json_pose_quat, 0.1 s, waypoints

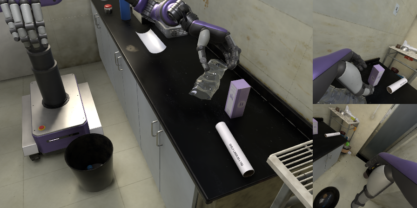R 657 91 1118, 0 0 -100, 100 0 0, 168, tips 26 -18 216, 37 182 218, 7 183 219, -22 184 213, -49 181 180. L 893 809 930, 75 -17 -64, -30 -95 -10, 92, tips 27 -23 218, 37 -141 219, 7 -141 219, -22 -142 213, -48 -146 191. Camera 1744 172 1578, -71 27 -65, 36 93 -1
{"right": {"position": [0.657, 0.091, 1.118], "rotation": [0.001, 0.708, 0.706, 0.001], "gripper": 0.168, "thumb": [0.026, -0.018, 0.216], "index": [0.037, 0.182, 0.218], "middle": [0.007, 0.183, 0.219], "ring": [-0.022, 0.184, 0.213], "little": [-0.049, 0.181, 0.180]}, "left": {"position": [0.893, 0.809, 0.930], "rotation": [0.021, 0.892, -0.158, 0.422], "gripper": 0.092, "thumb": [0.027, -0.023, 0.218], "index": [0.037, -0.141, 0.219], "middle": [0.007, -0.141, 0.219], "ring": [-0.022, -0.142, 0.213], "little": [-0.048, -0.146, 0.191]}}

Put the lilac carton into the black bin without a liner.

{"right": {"position": [0.657, 0.092, 1.118], "rotation": [0.000, 0.708, 0.707, 0.000]}, "left": {"position": [0.942, 0.831, 0.911], "rotation": [0.019, 0.871, -0.062, 0.487], "thumb": [0.027, -0.022, 0.218], "middle": [0.007, -0.142, 0.219]}}
